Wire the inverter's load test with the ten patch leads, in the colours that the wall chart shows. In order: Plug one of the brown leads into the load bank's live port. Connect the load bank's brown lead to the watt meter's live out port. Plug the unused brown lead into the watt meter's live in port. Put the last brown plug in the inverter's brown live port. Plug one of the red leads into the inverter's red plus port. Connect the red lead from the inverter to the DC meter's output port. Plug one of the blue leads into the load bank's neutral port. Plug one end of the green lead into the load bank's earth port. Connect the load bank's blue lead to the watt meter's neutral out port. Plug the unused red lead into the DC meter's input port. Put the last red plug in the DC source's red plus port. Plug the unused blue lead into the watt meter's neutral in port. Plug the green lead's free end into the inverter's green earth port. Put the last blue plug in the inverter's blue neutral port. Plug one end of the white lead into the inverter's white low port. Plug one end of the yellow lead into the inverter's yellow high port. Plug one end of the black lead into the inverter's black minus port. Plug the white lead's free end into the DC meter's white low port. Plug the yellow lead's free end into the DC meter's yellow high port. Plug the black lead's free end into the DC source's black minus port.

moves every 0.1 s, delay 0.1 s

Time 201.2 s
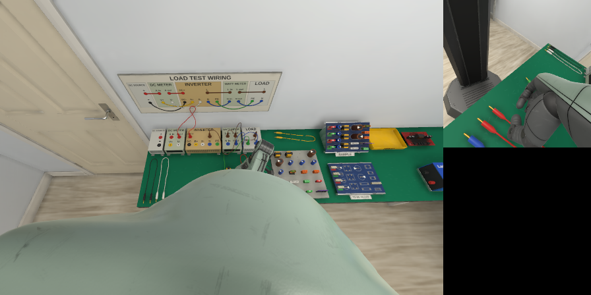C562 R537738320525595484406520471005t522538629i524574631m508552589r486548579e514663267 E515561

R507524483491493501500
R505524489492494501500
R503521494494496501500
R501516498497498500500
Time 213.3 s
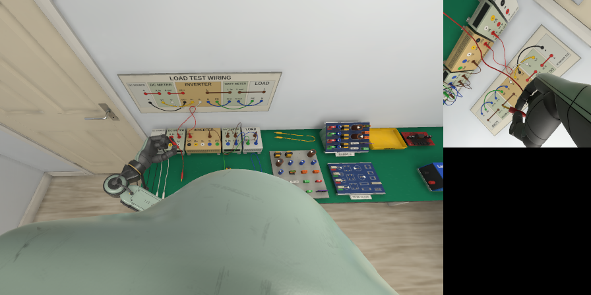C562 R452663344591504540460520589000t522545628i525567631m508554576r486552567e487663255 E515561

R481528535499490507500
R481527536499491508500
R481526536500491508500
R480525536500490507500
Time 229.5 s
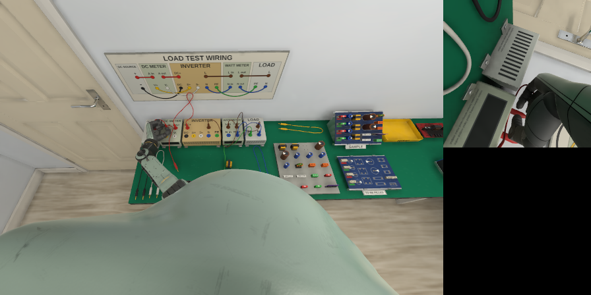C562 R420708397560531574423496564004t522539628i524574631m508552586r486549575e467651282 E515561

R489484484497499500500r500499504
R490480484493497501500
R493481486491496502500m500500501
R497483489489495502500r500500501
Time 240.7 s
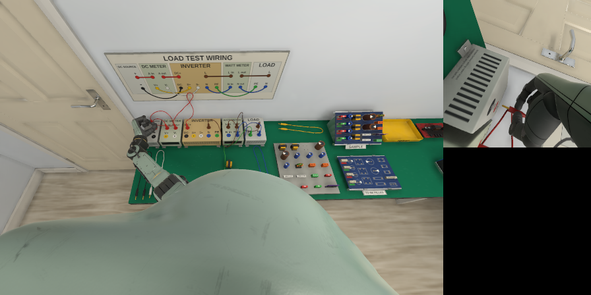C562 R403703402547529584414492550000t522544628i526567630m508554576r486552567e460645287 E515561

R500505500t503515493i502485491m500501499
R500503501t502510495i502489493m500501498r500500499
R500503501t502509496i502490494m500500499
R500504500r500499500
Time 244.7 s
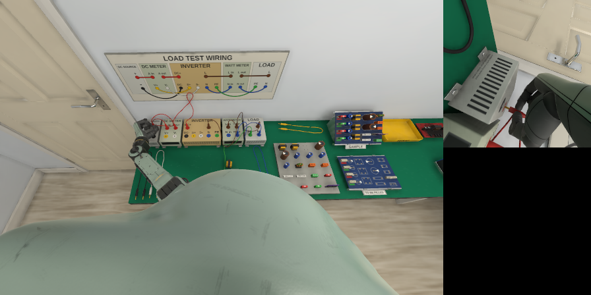C562 R405706400546532583412501548000t522545628i525567631m508554576r486552567e463648285 E515561

R501505499
R501507499
R502509499
R502511498
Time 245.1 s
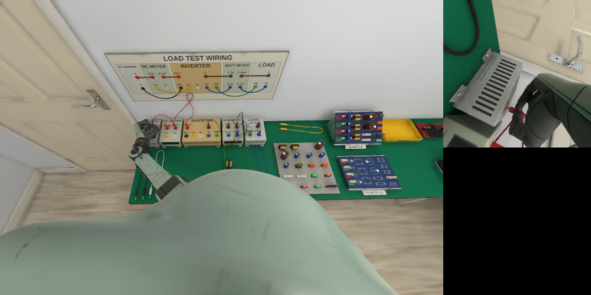C562 R404708400546532583412500548000t522545628i525567631m508554576r486552567e462647287 E515561

R502512498
R503511498
R503511498499500499500
Rt505525484i506476482
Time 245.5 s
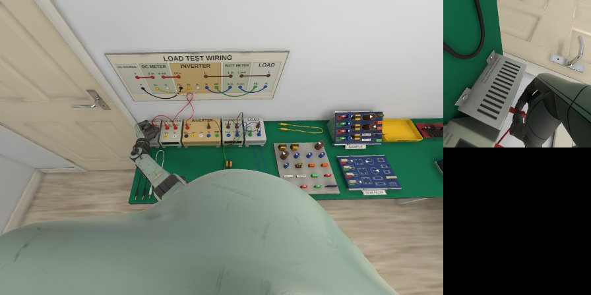C562 R404709400546532583412500548000t521545628i525567631m508554576r486552567e460646288 E515561

hold
hold
R502505499t504518490i504482489
R501501500500500499500t501505497i501494497
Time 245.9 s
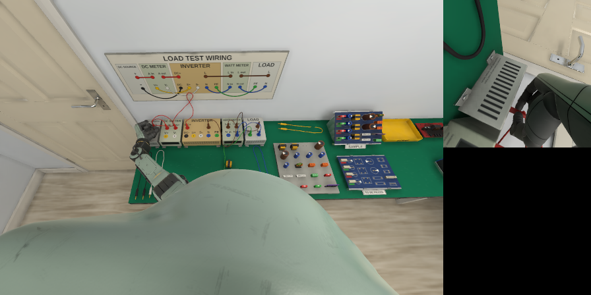C562 R404709400546532583412500548000t521545628i524567631m508554576r486552567e461646287 E515561

R501500501t500499500i500500499
Ri500501500
Rt500499500i500501500
Rt500499500i500501500
Rt500496500i499503500
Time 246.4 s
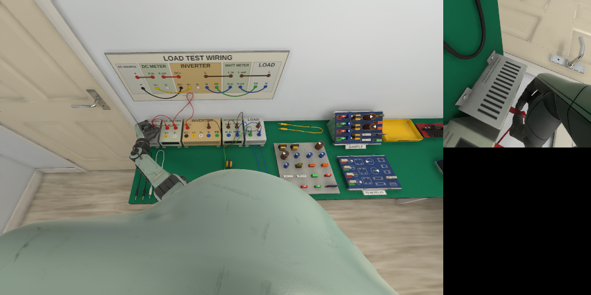C562 R405709399546532583412501548000t521543628i524569631m508554576r486552567e461646287 E515561

Rt501492501i499508500m500499504r500498504
R499499498i499508499m500498508r500499506
R497498495t501497500i499504499m500498509r500499506
R495497491m500500507r500499506
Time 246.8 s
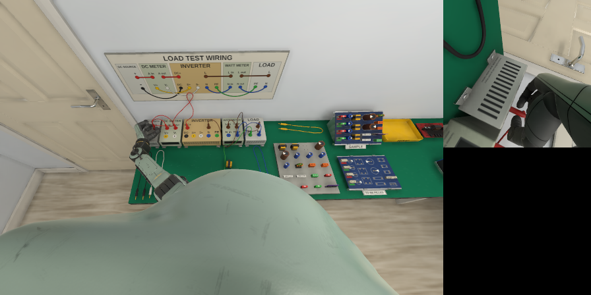C562 R404709399546532583412501548009t522536629i523577630m508552583r486550573e461647286 E515561

R493494488i500499501m500500505r500499505
R491490484t500501500m499500504r500498505
R491486481i500499500r500499503
R491484483
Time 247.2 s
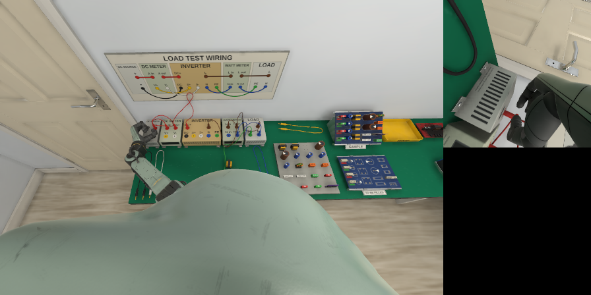C562 R400705392546532583412501548008t522537628i523576631m508552589r486548579e463650280 E515561

R494485488
R496491494
hold
hold
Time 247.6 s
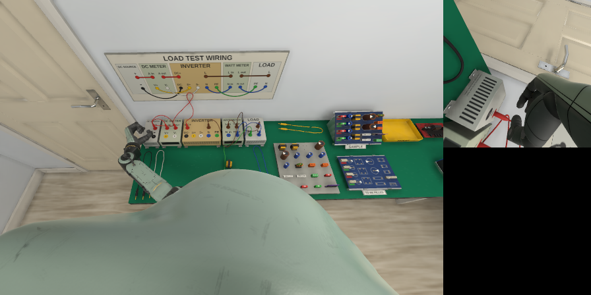C562 R399701388546532583412501548007t522537628i523576631m507552589r486548580e464652277 E515561

hold
R501498500
R501495500e501496499
R500489500e500488500
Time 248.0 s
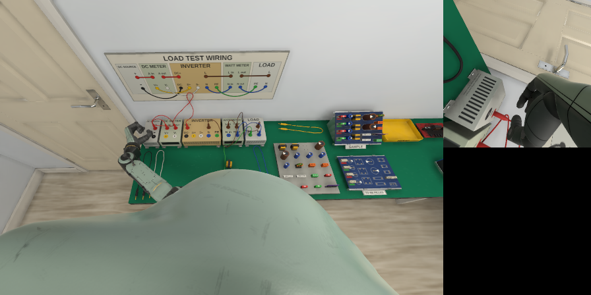C562 R399700389546531583412501548007t522537628i523576631m507552589r486548580e464652277 E515561

R500482500e500482500
R500476500e502481499
R500475500e502482499
R500480500e501482500
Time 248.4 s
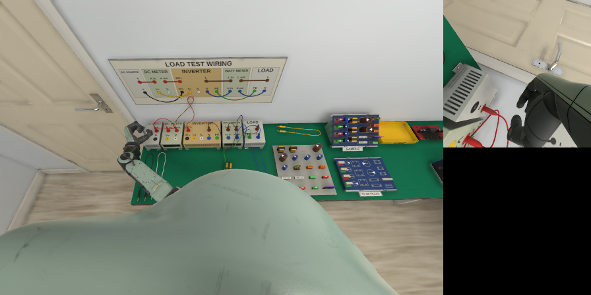C562 R399698389546532583412501548007t522537628i523576631m507552589r486548580e465652277 E515561

R501483500e500482500
R500482500e501481500
R500481500e500481500
R500481500e500481500
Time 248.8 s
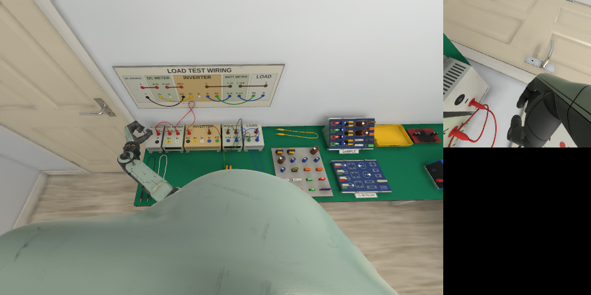C562 R399699389546532583412501548007t522537628i523576631m507552589r486548580e465653277 E515561

R500482500e500481500
R500486500e499480501
R500493500e499485501
Re500494500
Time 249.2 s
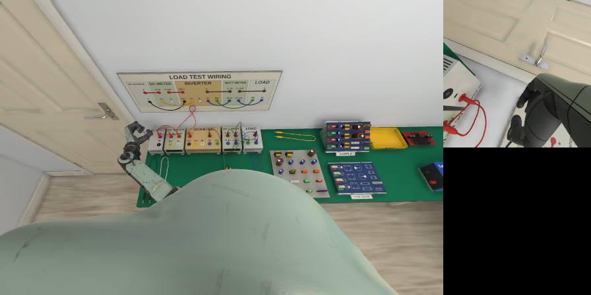C562 R399700389546532583412501548007t522537628i523576631m507552589r486548580e464652277 E515561

hold
hold
hold
R509502497498499500500t500498500i500501500
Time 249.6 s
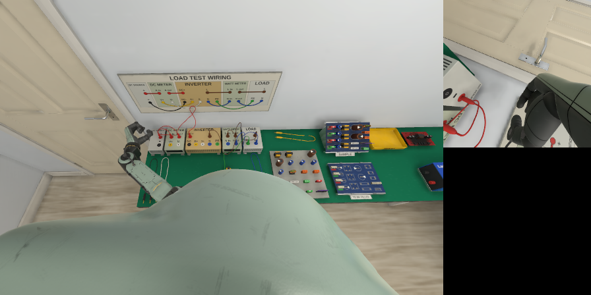C562 R399700389546532583412501548007t522537628i523576631m507552589r486548580e464652277 E515561

R518504494495497500500
R527505492492496499500
R532505490490495499500
R535506489489494499500
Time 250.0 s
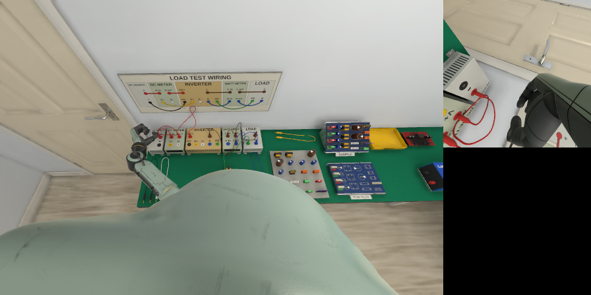C562 R411703384540543581409508541010t522535628i524577631m507552589r486548580e476658271 E515561

R534506490489494498500
R534506490490495498500
R535507489489495498500
R536507489488495498500
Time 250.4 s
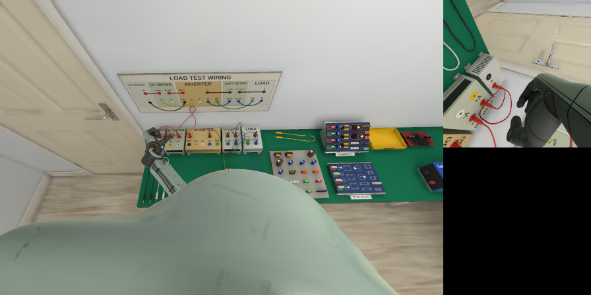C562 R427707379535555576406516531010t522535628i524577631m507552589r486548580e489663264 E515561

R539507489488494499500
R542509487487494498500
R544510486486494498500
R546510486485493498500
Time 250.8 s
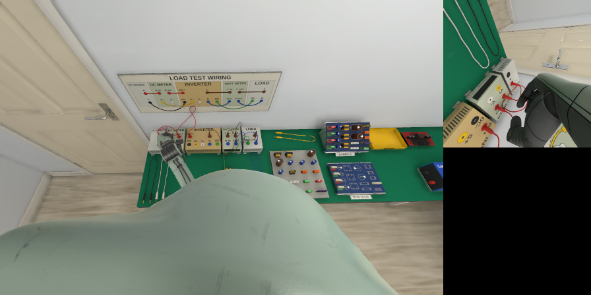C562 R445711373528569567404523517010t522535628i524577631m507552589r486548580e498664258 E515561

R547510486484493497500
R548510486484493497500
R547510487485493498500
R547511486484493497500
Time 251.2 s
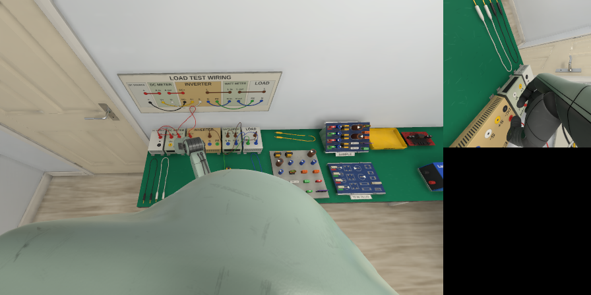C562 R466716366523581553404527499010t522535628i524577631m507552589r486548580e501665256 E515561

R548511486484493497500
R548511487484493497500
R548511486484493497500
R548511486484494496500
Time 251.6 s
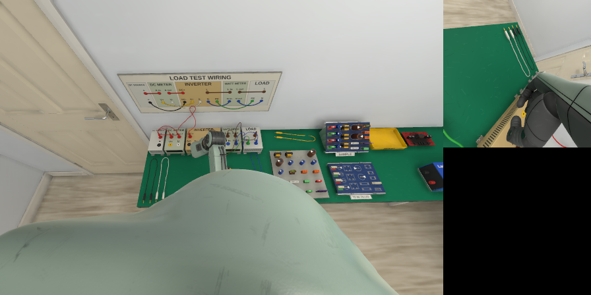C562 R486720358519591537406528481010t522535628i524577631m507552589r486548580e504664262 E515561

R547511486484494496500
R547511486483493497500
R548510486483493497500
R548510486484493496500
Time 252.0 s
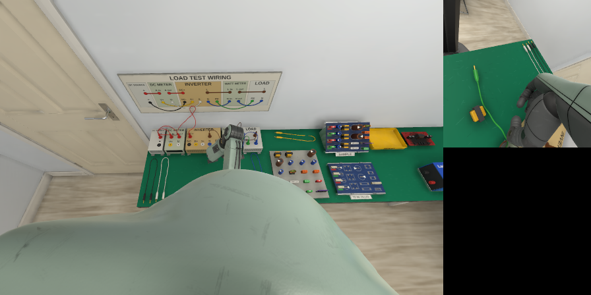C562 R505725352519596519409525466010t522535628i524577631m507552589r486548580e508662271 E515561

R547511486484493496500
R547510486484493496500
R547510485487494495500
R547510485491495493500
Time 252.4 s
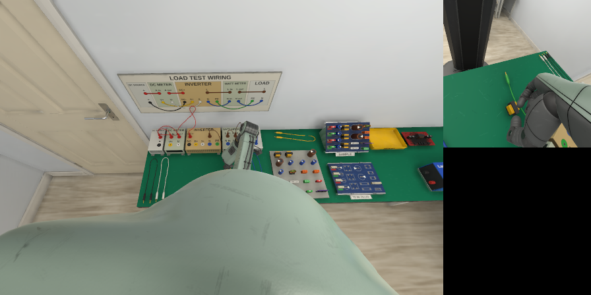C562 R525730345522598502415520452010t522535628i524577631m507552589r486548580e514659281 E515561

R547510484493494493500
R547509484492493492500
R542509486490494493500
R532507491488495497500
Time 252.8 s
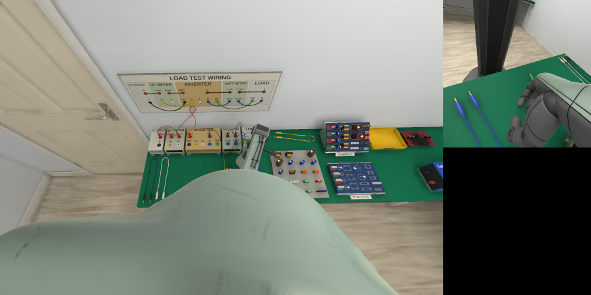C562 R547734337530595491422519440010t522535628i524577631m507552589r486548580e519656286 E515561

R523505495486496499500
R515502497486497500500
R509501498489498502500
R508501498492499501500
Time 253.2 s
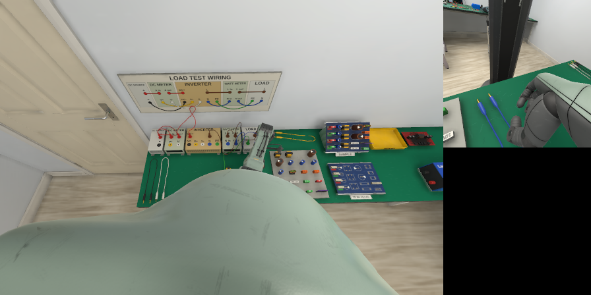C562 R553736335528593476425506435010t522535628i524577631m507552589r486548580e526648299 E515561

R510501497494499500500
R507500498
R502499499499500500500
hold
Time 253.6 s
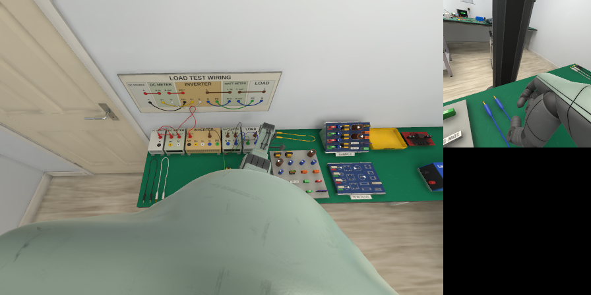C562 R555736334529592472425503434010t522535628i524577631m507552589r486548580e529643305 E515561

R500500500
hold
hold
R501503492
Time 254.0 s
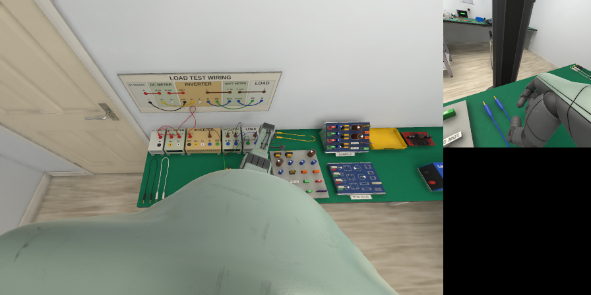C562 R555736334529592472425503434010t522535628i524577631m507552589r486548580e529643305 E515561

R502507482
R503511473500501499500
R504515469500502499500
R504518471
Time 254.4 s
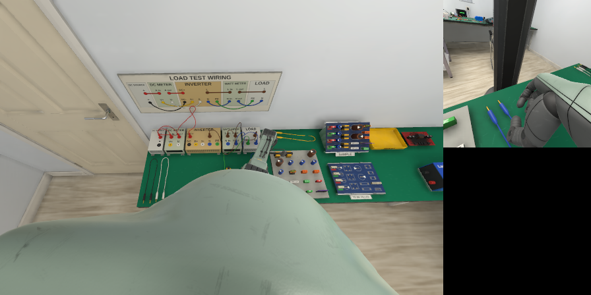C562 R556741323529591471424504435010t522535628i524577631m507552589r486548580e528650295 E515561

R503519477500501500500
R502519485
R501518492
R500514498
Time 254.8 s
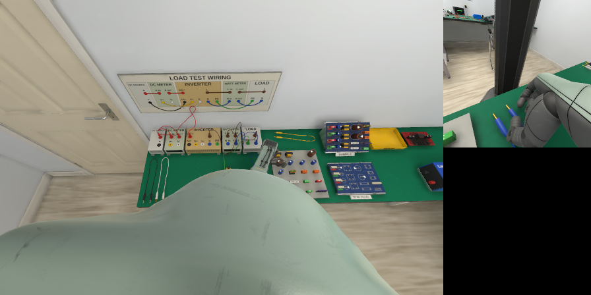C562 R557750316528591471423503436010t522535628i524577631m507552589r486548580e528651292 E515561

R500510500
R500506500
R500504500
hold
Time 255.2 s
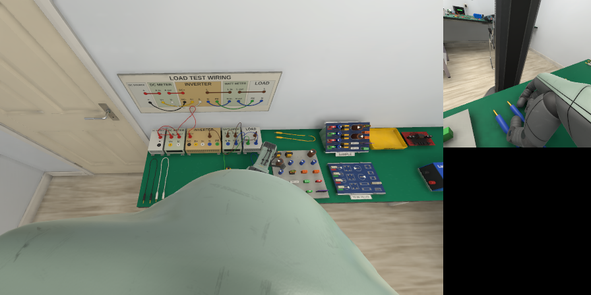C562 R557752316529591471423503436010t522535628i524577630m507552589r486548580e530649296 E515561

hold
Rt501501500i500499500
Rt500505500i500495500
hold
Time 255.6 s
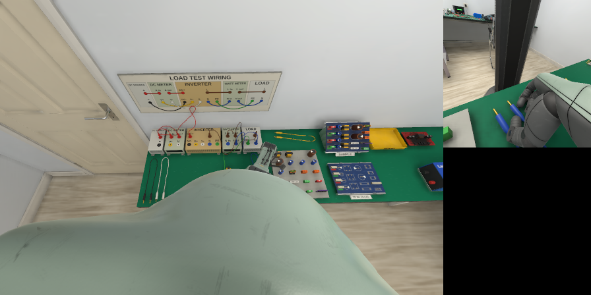C562 R557752316528591471423504436008t522537628i524576630m507552589r486548580e530649296 E515561

Ri500495500
Ri500495500
Rt500496500
Ri500495500
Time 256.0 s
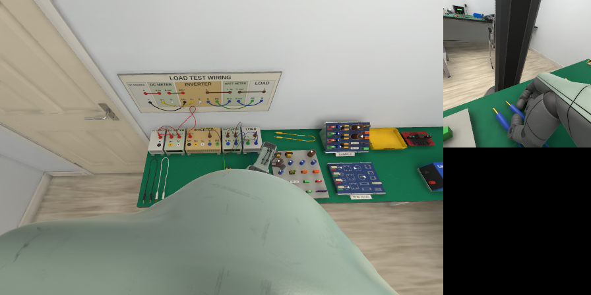C562 R557752316528591471423504436003t522539629i524570631m507552589r486548580e530649296 E515561

Rt501503498i501497498
Rt501505499m500501498r500500498
Rm501500497r500500497
Rt500504499i500498499m501500496r500500496
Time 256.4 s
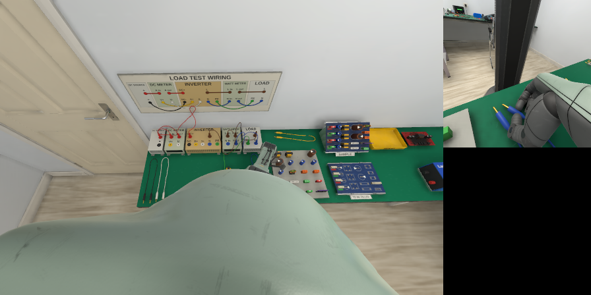C562 R557753316529591471423504436000t523541628i525567629m508552587r486548578e530649296 E515561

Rt500504499i500497499m500500496r500500497
Rt500504499i500496499m500500497r500501497
Rt501505499i501495499m500500497r500501497
Rt501506498i501495498m500500497
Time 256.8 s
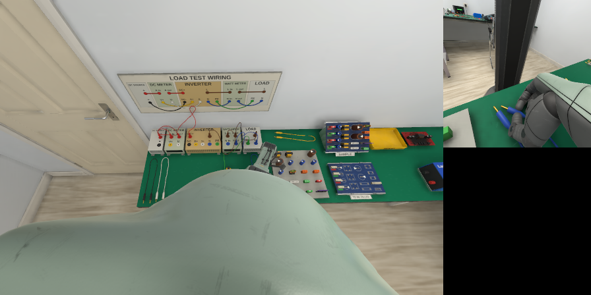C562 R557752316529591471423504436000t522542628i525566630m508552582r486549573e530649296 E515561

Rt501507498i501494498r500501498
Rt501508497i501493497
Ri501492496m500501499
Rt501509496i502491495r500500499
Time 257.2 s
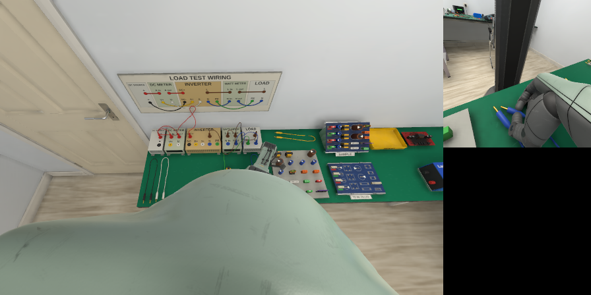C562 R557752316529591471423504436000t522543628i525566630m508553581r486550572e530649296 E515561

hold
Rt501510496i502490495
hold
Rt502511495i502489494
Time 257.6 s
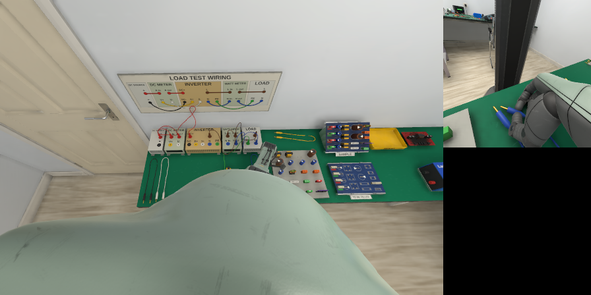C562 R557752316528591471423504436000t522543628i525566631m508553580r486550571e530649296 E515561

Rt502512494i502488493r500500501
R500500500t502513494
R500496500501502499500i503487493
R499491500503503499500t502514493i503487492
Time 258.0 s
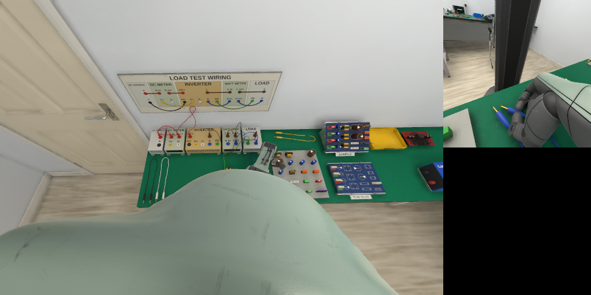C562 R557752316529591471423504437000t522543628i525566631m508553580r486550572e529650294 E515561

R498487499504503499500
R497485500505503499500t502515492i501486491r500500499
R495484501506503499500
R495484501507503499500t502516492i503484491m500500499
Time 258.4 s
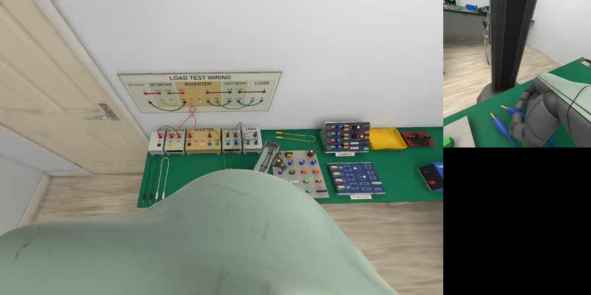C562 R556744317529593479419511442000t522543628i525566631m508553580r486550571e524657282 E515561

R496485500509503497500
R496485500511503495500t503517491i504483489r500500499
R494484500512504495500
R492480501513505496500t503518490i503483488m500500499
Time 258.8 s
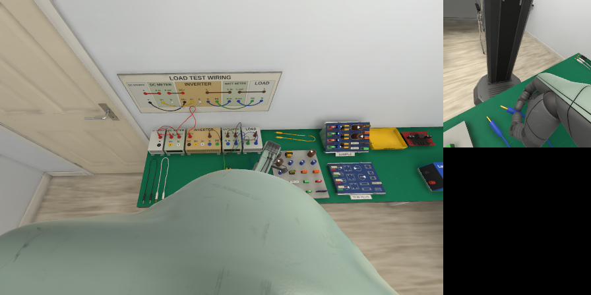C562 R554737318534594493418526450000t522543629i525566631m508553579r486550570e517662269 E515561

R491476501514506496500
R490471502515507497500t503519489i504482487m500500499r500501499
R488468502515508498500
R487465502515509498500t503520488i504481486m500500499
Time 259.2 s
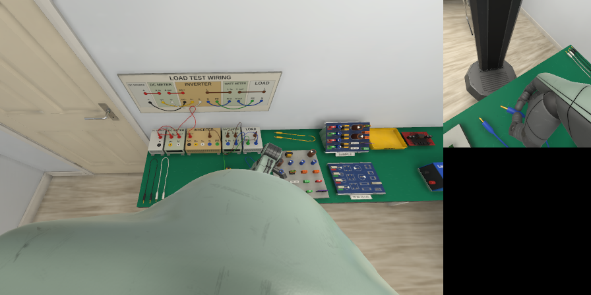C562 R549725319538592508415538465000t522543629i525566631m508553578r486551569e510665255 E515561

R485463503515510499500
R483460504514510500500t503521487i504480485r500500499
R481458505514510501500
R478458506513509502500t504522487i505479485m500501499
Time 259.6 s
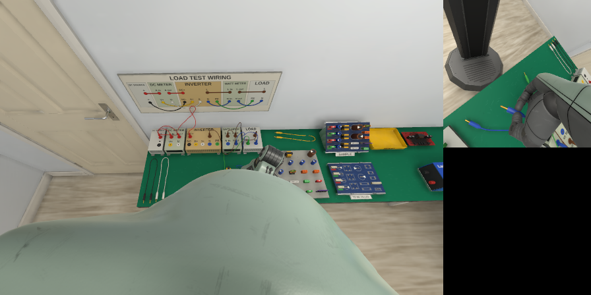C562 R542707321541588523411544487000t522544629i525566631m508553577r486551568e504665245 E515561

R474460507512509503500
R469463508510508503500
R464467509508508503500
R459476511507508502500
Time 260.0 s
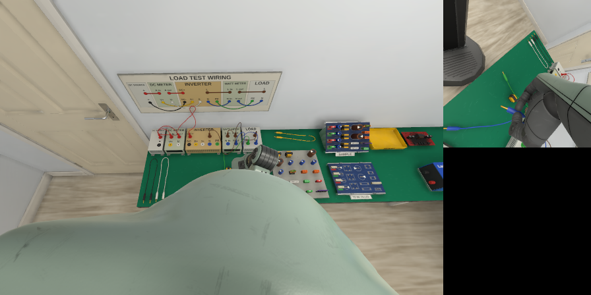C562 R526689325542585531409541508000t522543629i525566631m508554577r486551568e502665240 E515561

R456485513507507500500
R460493515509507499500
R464498517512508499500
R469500524514509499500
